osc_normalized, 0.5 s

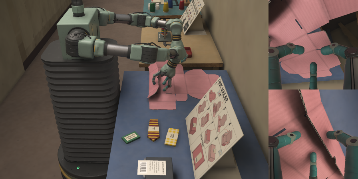R 479 -18 24, -39 0 -92, -47 86 20, 67, tips 0 -41 144, 36 22 144, -37 21 144. L 592 186 79, 6 -21 -98, 1 98 -21, 42, tips 0 27 132, 26 -15 133, -26 -15 133. Base. Camera 434 -1546 980, -7 84 -54, 100 6 -4

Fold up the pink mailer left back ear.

[-0.002, 0.006, 0.001, 0.000, 0.000, 0.000, 0.09, 0.000, 0.000, 0.000, 0.007, 0.003, -0.001, 0.000, 0.000, 0.000, -0.012, 0.093, -0.244, -0.450, -0.112, -0.059, 0.37, 0.000, 0.000, 0.000, 0.000, 0.000, 0.000, 0.000, 0.000, 0.000, 0.000, 0.000, 0.000]
